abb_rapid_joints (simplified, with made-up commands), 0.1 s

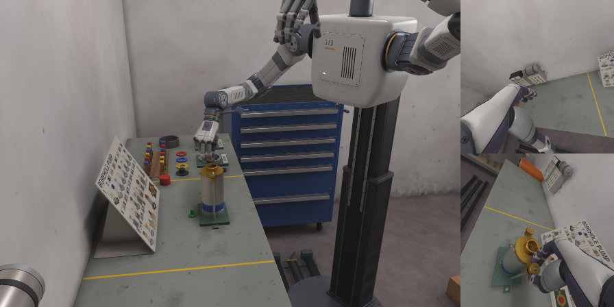R joints -11 50 -3 116 55 -57 -12, 431 -313 1009, 0 0 -100, 85 52 0, 20, tips 15 28 125, 24 62 126, 7 64 125, -10 43 56, -22 42 51. L joints 117 45 -76 101 85 -98 55, 530 190 1497, 0 0 -100, -100 0 0, 96, tips 15 12 123, 21 -106 124, 4 -106 125, -13 -107 122, -28 -104 102. Torso joints 915. Base. Camera 1175 795 1589, -56 -74 -39, -80 61 -1
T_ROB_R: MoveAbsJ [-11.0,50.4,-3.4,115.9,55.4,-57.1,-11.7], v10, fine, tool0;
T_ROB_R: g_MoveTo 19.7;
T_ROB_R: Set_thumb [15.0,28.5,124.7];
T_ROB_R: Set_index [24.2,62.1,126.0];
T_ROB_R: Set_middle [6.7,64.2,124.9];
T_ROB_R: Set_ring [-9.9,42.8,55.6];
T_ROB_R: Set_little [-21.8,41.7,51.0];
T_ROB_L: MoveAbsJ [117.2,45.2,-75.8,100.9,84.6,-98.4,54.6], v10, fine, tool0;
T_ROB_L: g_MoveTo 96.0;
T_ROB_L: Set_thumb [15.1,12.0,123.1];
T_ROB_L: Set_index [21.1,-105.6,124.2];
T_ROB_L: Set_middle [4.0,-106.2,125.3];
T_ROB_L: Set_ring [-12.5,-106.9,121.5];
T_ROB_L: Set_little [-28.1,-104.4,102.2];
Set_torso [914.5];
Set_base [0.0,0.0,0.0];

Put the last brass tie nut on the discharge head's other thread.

T_ROB_R: MoveAbsJ [-13.1,36.8,-0.4,122.7,25.5,-67.7,18.6], v600, fine, tool0;
T_ROB_R: g_MoveTo 4.6;
T_ROB_R: Set_thumb [17.4,41.0,121.6];
T_ROB_R: Set_index [22.6,54.3,123.9];
T_ROB_R: Set_middle [6.4,59.5,123.2];
T_ROB_R: Set_ring [-10.0,43.1,55.2];
T_ROB_R: Set_little [-21.4,41.7,51.1];
T_ROB_L: MoveAbsJ [117.1,45.1,-75.9,100.9,84.5,-98.3,54.6], v10, fine, tool0;
